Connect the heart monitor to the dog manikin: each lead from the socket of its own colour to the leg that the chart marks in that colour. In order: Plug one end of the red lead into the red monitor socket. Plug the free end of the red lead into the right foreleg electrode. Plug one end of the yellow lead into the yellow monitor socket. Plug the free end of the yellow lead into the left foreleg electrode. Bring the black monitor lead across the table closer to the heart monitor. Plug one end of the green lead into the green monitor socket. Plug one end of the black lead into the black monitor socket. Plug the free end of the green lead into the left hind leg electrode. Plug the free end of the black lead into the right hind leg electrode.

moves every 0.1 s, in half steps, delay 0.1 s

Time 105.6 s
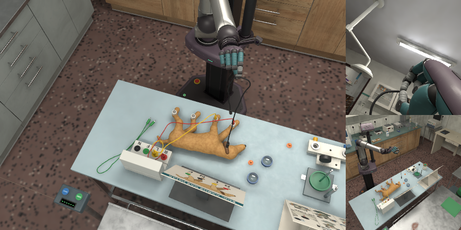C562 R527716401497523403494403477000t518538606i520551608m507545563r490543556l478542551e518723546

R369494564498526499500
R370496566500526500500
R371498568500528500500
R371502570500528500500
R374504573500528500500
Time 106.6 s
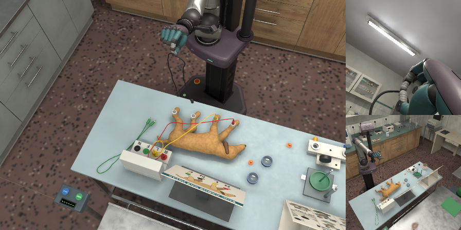C562 R475717428462522410487403481000t518538606i520551608m507545563r490543556l478542551e524724564

R388514590502532501500
R389518593502532501500
R393522596504532499500
R396526597504532499500
R398530599505532497500
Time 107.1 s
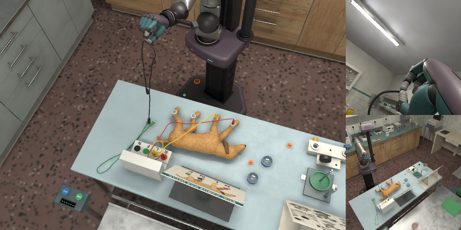C562 R452720446444524421483403483000t518538606i520551608m507545563r490543556l478542551e528725569

R404536601507532496500
R408544600507532496500
R414556600510532495500
R421568598511530491500
R434582589514526487500
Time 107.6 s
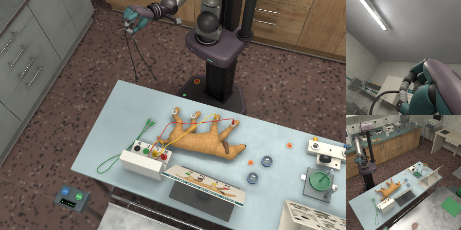C562 R433729466429529436477404482000t518538606i520551608m507545563r490543556l478542551e532726571

R446594576515522486500e519502493
R460596559515516486500
R474590540513512485500
R482576526510508486500
R490560514509504490500
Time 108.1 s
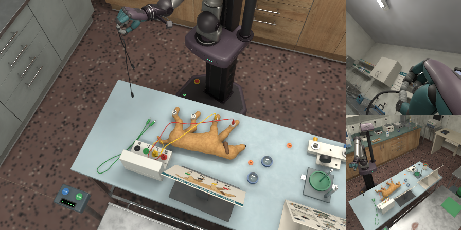C562 R424747480425541449466409477000t518538606i520551608m507545563r490543556l478542551e534726570

R493542508506502493500
hold
hold
R499502502501500498500
hold
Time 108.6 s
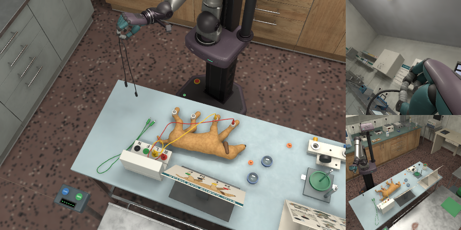C562 R423754481426546451462411475000t518538606i520551608m507545563r490543556l478542551e533726569

hold
hold
hold
hold
hold
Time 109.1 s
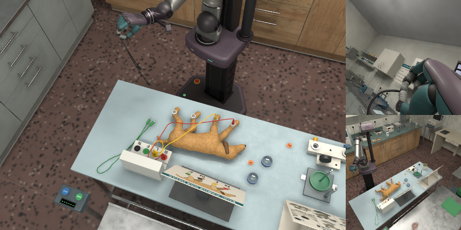C562 R423755481426546451461411475000t518538606i520551608m507545563r490543556l478542551e533726569

hold
hold
hold
hold
hold
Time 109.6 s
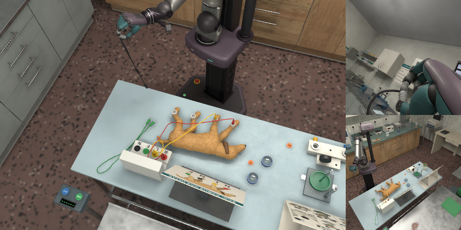C562 R423754481426546451461411475000t518538606i520551608m507545563r490543556l478542551e533726569

hold
hold
hold
hold
hold
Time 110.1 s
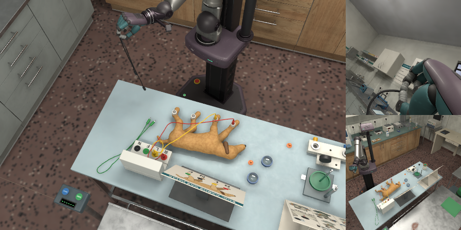C562 R423754481426546451461411475000t518538606i520551608m507545563r490543556l478542551e533726569

hold
hold
hold
hold
hold
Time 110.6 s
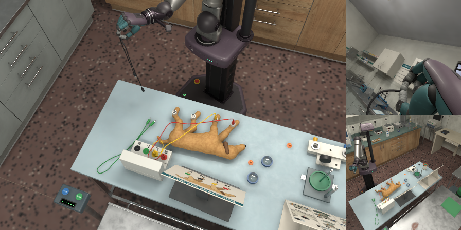C562 R423754481426546451461411475000t518538606i520551608m507545563r490543556l478542551e533726569

hold
hold
hold
hold
hold
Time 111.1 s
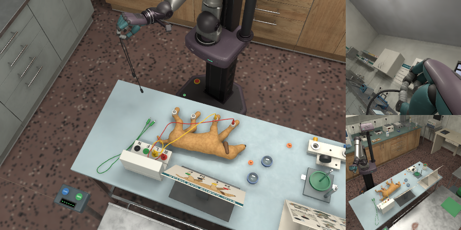C562 R423754481426546451461411475000t518538606i520551608m507545563r490543556l478542551e533726569

hold
hold
hold
hold
hold
